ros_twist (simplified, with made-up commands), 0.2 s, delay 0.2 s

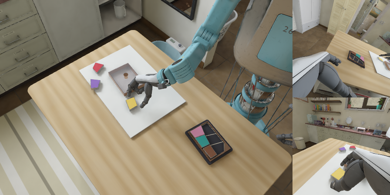R 432 -448 893, 54 -17 -82, -31 -95 0, 37, tips 15 11 125, 15 83 125, 6 44 74. L 308 69 939, -21 -85 -49, -93 2 36, 96, tips 15 12 123, 21 -106 124, 4 -106 125. Base. Camera 879 -169 1667, -50 -26 -82, -46 89 0

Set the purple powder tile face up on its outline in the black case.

right_twist: {linear: {x: -0.027, y: -0.150, z: -0.005}, angular: {x: -0.01, y: -0.03, z: -0.75}}
right_gripper: {position: 0.038}
right_thumb: {thumb_x: 0.000, thumb_y: 0.000, thumb_z: 0.000}
right_index: {index_x: 0.000, index_y: 0.000, index_z: 0.000}
right_middle: {middle_x: 0.000, middle_y: 0.000, middle_z: 0.000}
left_twist: {linear: {x: 0.000, y: 0.000, z: 0.000}, angular: {x: 0.00, y: 0.00, z: 0.00}}
left_gripper: {position: 0.096}
left_thumb: {thumb_x: 0.000, thumb_y: 0.000, thumb_z: 0.000}
left_index: {index_x: 0.000, index_y: 0.000, index_z: 0.000}
left_middle: {middle_x: 0.000, middle_y: 0.000, middle_z: 0.000}
cmd_vel: {linear: {x: 0.000, y: 0.000}, angular: {z: 0.00}}
